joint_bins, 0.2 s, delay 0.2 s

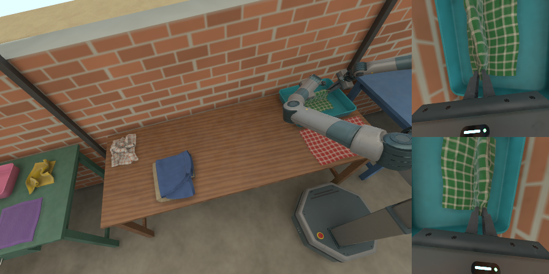R joints 83 27 -108 81 -110 51 -24, 761 -129 100, 35 13 -93, 94 -5 35, 11. L joints 69 25 -85 80 -122 65 -30, 760 103 99, 35 -13 -93, -94 -5 -35, 11. Torso joints 795. Base. Camera -113 903 1198, 56 -4 -83, -23 -97 -11

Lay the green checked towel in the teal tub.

122 131 127 139 105 130 148 10 121 132 125 141 109 127 143 12 128 128 128 128
